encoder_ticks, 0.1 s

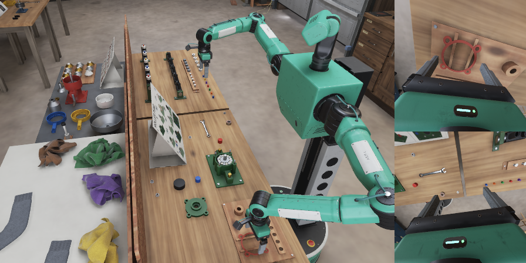R joints 0 102 4 115 103 -89 25, 436 -503 294, 0 0 -100, 0 -100 0, 110. L joints 94 77 -119 113 -100 66 -138, 457 444 53, -1 0 -100, 7 -100 0, 105. Torso joints 699. Base. Camera 818 1016 1083, -17 -76 -62, -98 22 1
2052,3210,2096,3351,3220,1035,2330,110,3114,2921,690,3332,916,2804,478,105,699,0,0,2048

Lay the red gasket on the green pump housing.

2052,3211,2097,3351,3220,1035,2330,110,3113,2924,691,3325,919,2803,468,105,699,0,0,2048
